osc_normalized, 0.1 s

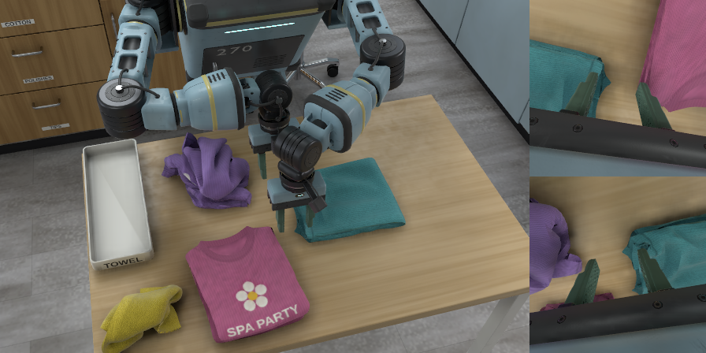R 463 -29 839, 21 1 -98, 0 100 1, 52. L 621 -30 839, 10 -1 -99, -1 -100 1, 52. Base. Camera 1322 -282 1828, -64 17 -75, 24 97 1

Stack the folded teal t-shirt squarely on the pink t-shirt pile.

[0.003, 0.007, -0.001, 0.000, 0.000, 0.000, 0.06, 0.002, 0.008, -0.001, 0.000, 0.000, 0.000, 0.06, 0.000, 0.000, 0.000]
